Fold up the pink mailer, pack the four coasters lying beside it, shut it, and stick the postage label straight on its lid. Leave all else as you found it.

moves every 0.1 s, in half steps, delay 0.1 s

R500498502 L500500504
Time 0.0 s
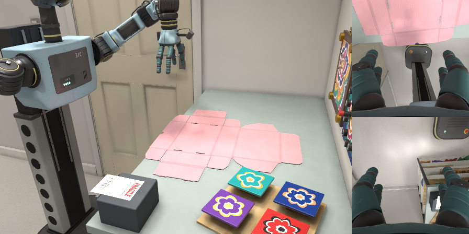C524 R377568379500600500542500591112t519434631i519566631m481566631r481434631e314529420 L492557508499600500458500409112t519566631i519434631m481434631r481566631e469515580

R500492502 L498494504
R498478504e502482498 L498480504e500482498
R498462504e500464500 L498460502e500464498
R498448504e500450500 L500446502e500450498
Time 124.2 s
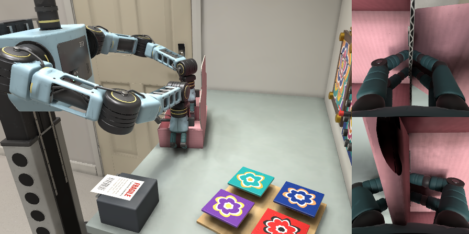C524 R497627475500600499515501599004t519485608i519504607m481504607r481482608e461561409 L507621532501600500515500599000t518506630i519493631m481494629r481507630e456551586

R498534496r500507496
hold
hold
R498536496
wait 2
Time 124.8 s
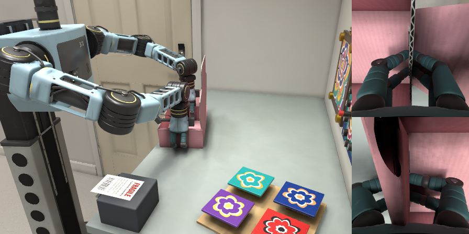C524 R497627475500600499515501599003t519484608i519503606m481503606r481484607e461561409 L507621532501600500515500599000t518506630i519493631m481494629r481507630e455551586

hold
R499526492i500490492m500491492
R501518490504502500500t500508496i500493495m500493495r500505498
R501508488t500503498i500498498m500498498r500502499
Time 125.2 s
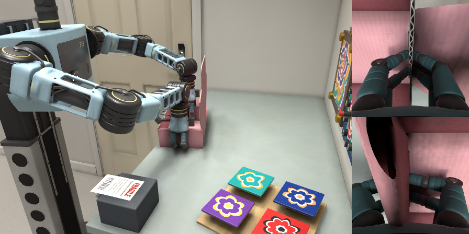C524 R497627475500600498515502599003t519484608i519503606m481503606r481483607e461561410 L508621532501600500515500599000t518506630i519493631m481494629r481507630e455551586

R501500486504502500500t500499500i500501500m500501500r500499500
R501498488t500498500i500501500m500501500r500498500
R501496490t500499500i500500499r500499500
R500496494t500498500i500501499m500501499r500497500
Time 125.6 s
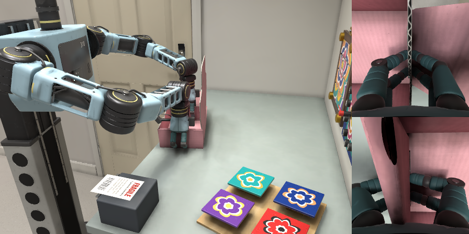C524 R497627474500600497515503599008t519482608i519506607m481506607r481482608e462561409 L507621533501600500515500599000t518506630i519493631m481494629r481507630e455551586

R500496496t500496500i500503499m500503499r500498500
R500494498t500499500m500502498r500501500
R502494502t500499500i500508499m500507499r500501500
Ri500514500m500514500r500499501
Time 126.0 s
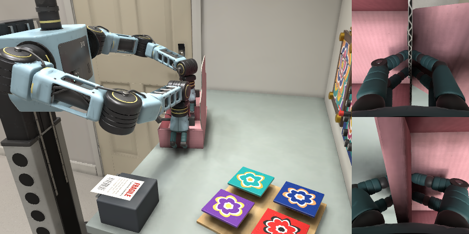C524 R497626474500600498515502599014t519480608i519509607m481509607r481481608e461561408 L507621532501600500515500599000t518506630i519493631m481494629r481507630e455550586

R500496504m500513501
Rt500499501i500507502m500508502
hold
R500500500m500500501
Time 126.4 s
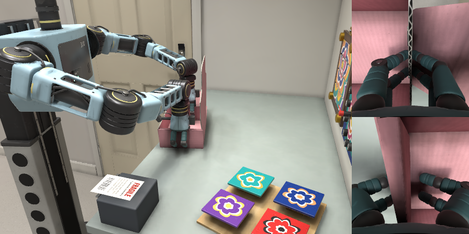C524 R498625474500600499515501599027t519479609i519521609m481522609r481479609e461561408 L507621532501600500515500599000t518506630i519493631m481494629r481507630e455550586

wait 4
R500502498
hold
hold
R500472498i500499500m500499500
R500444496t500501500m500499500
R500422494t500502499i500497499m500497499r500503499
